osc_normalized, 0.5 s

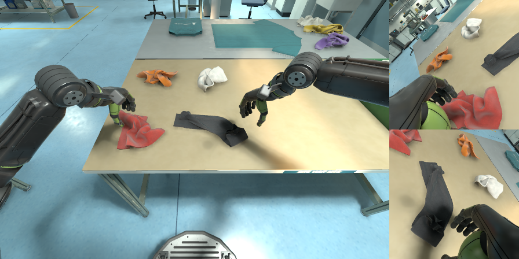R 498 -201 919, -16 -9 -98, 83 53 -18, 50, tips 14 15 124, 21 79 125, 4 80 125, -13 79 122, -28 81 110. L 483 228 948, 4 0 -100, -97 22 -4, 54, tips 15 -12 124, 21 -81 125, 4 -81 125, -13 -82 122, -28 -84 109. Base. Head 0 50. Camera 100 0 1334, 64 0 -77, 0 -100 0

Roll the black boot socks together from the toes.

[-0.037, 0.083, -0.166, 0.122, -0.212, -0.033, 0.22, 0.005, 0.049, -0.003, -0.006, -0.034, 0.000, 0.000, -0.019, 0.000, 0.000, -0.026, 0.000, 0.000, -0.026, 0.000, 0.000, 0.002, 0.000, 0.000, 0.000, 0.000, -0.14, 0.000, 0.000, 0.000, 0.000, 0.000, 0.000, 0.000, 0.000, 0.000, 0.000, 0.000, 0.000, 0.000, 0.000, 0.000, 0.000, 0.000, 0.000, 0.000, 0.000]
